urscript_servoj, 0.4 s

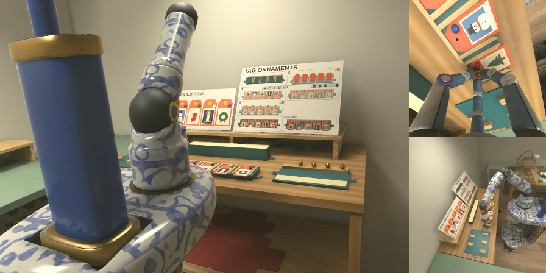R joints -7 43 30 104 -30 42 -66, 462 231 900, 0 0 -100, -50 87 0, 12, tips 0 -14 147, 12 7 147, -12 7 147. Torso joints 585. Base. Camera -490 -428 1248, 85 47 -24, 46 -88 -9
servoj([-0.1211, 0.7419, 0.5251, 1.8149, -0.5287, 0.7300, -1.1557])
rq_move(234)
set_thumb([0.000, -0.014, 0.147])
set_index([0.012, 0.007, 0.147])
set_middle([-0.012, 0.007, 0.147])
set_torso([0.585])
set_base([0.000, 0.000, 0.0000])

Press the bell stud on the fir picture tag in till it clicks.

servoj([-0.1217, 0.7408, 0.5265, 1.8125, -0.5269, 0.7337, -1.1566])
rq_move(255)
set_thumb([0.000, -0.007, 0.147])
set_index([0.004, 0.002, 0.147])
set_middle([-0.004, 0.002, 0.147])
set_base([0.000, 0.000, 0.0001])
